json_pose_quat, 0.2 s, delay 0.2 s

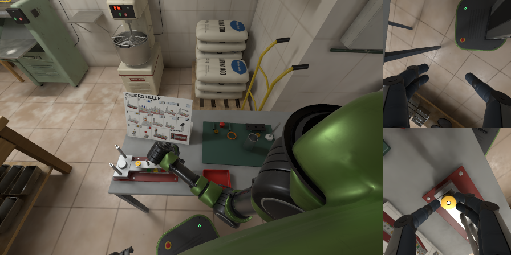R 451 -104 908, -2 4 -100, -48 88 5, 27, tips 0 -22 144, 12 21 146, -12 24 147. L 138 216 893, 27 -2 -96, -96 7 -27, 70, tips 0 44 145, 12 -43 147, -12 -43 147. Base. Head -28 54. Camera 95 -33 1731, 51 -27 -81, -47 -88 0
{"right": {"position": [0.451, -0.104, 0.908], "rotation": [0.006, 0.245, -0.969, -0.023], "gripper": 0.027, "thumb": [0.000, -0.022, 0.144], "index": [0.012, 0.021, 0.146], "middle": [-0.012, 0.024, 0.147]}, "left": {"position": [0.138, 0.216, 0.893], "rotation": [0.094, -0.673, 0.726, -0.101], "gripper": 0.070, "thumb": [0.000, 0.044, 0.145], "index": [0.012, -0.043, 0.147], "middle": [-0.012, -0.043, 0.147]}, "base": [0.000, 0.000, 0.000], "head": [-0.487, 0.949]}

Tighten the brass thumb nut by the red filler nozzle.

{"right": {"position": [0.452, -0.103, 0.908], "rotation": [0.010, 0.383, -0.924, -0.022], "thumb": [0.000, -0.021, 0.144], "index": [0.012, 0.020, 0.146], "middle": [-0.012, 0.023, 0.147]}, "left": {"rotation": [0.093, -0.673, 0.726, -0.101]}}
